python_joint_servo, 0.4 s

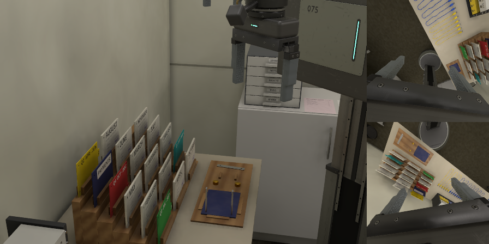R joints 147 31 -93 125 -81 54 -173, 344 -185 651, 0 0 -100, 0 100 0, 110. L joints 135 15 -124 85 -74 44 153, 559 189 576, 0 0 -100, 0 -100 0, 110. Torso joints 932. Base. Camera 1125 754 830, -53 -76 -38, -82 58 0
right.servo_j([2.560, 0.541, -1.629, 2.185, -1.415, 0.950, -3.011])
right.gripper.move(0.110)
left.servo_j([2.350, 0.263, -2.172, 1.492, -1.290, 0.772, 2.678])
left.gripper.move(0.110)
torso.move(0.932)
base.move(0.000, 0.000, 0.000)

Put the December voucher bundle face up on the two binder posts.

right.servo_j([2.529, 0.553, -1.577, 2.197, -1.456, 0.946, -3.008])
left.servo_j([2.349, 0.254, -2.168, 1.489, -1.291, 0.772, 2.685])
base.move(0.019, 0.000, 0.032)
